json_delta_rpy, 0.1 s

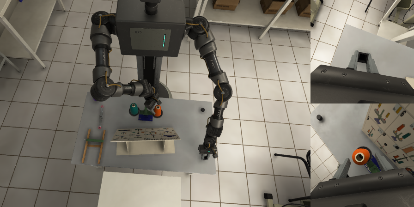R 382 58 186, 18 36 -91, 88 -48 -2, 74. L 695 404 55, 48 3 -88, 6 -100 0, 23. Base. Camera 871 -4 1388, -40 4 -92, -1 100 5

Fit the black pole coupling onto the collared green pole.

{"right": {"position": {"x": -2.3, "y": -16.7, "z": 13.2}, "rotation": {"roll": 0.1, "pitch": 0.0, "yaw": 0.9}}, "left": {"position": {"x": -8.9, "y": -5.7, "z": 19.2}, "rotation": {"roll": 0.1, "pitch": -0.1, "yaw": -2.7}, "grip": 0.12}}
